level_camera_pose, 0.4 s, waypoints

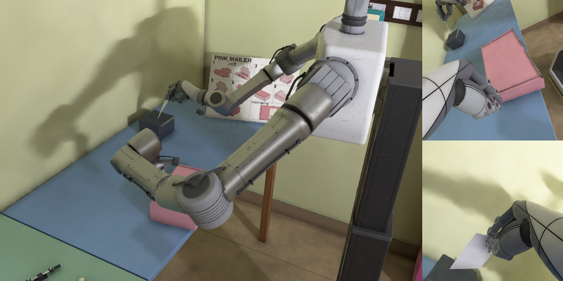R -146 863 1813, -68 61 40, -53 -79 30, 0, tips 19 50 131, 25 58 135, 5 55 133, -11 51 130. L -134 895 1189, -2 99 -15, -11 -15 -98, 0, tips 18 -44 134, 25 -55 136, 7 -54 135, -11 -56 131. Base. Camera 1051, 2 51 86, 100 -3 0
R464716703432561540447421530000t500500500i500500500m500500500r500500500 L466724547498599485489485402000t500500500i500500500m500500500r500500500 B500500500

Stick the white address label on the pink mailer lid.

Rt497517492i496483493m501492496r500498499 Lt500497500i499503499
